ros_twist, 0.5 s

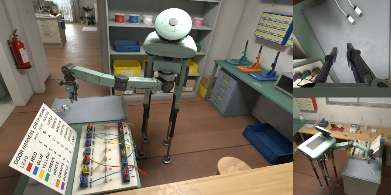R 416 -657 139, 0 -4 -100, -100 -2 0, 27. Base. Camera 1381 -20 861, -84 -8 -54, -14 99 7

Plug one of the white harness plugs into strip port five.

twist: {linear: {x: -0.089, y: -0.150, z: -0.035}, angular: {x: -0.46, y: -0.14, z: 1.11}}
gripper: {position: 0.027}
cmd_vel: {linear: {x: 0.000, y: 0.000}, angular: {z: 0.000}}
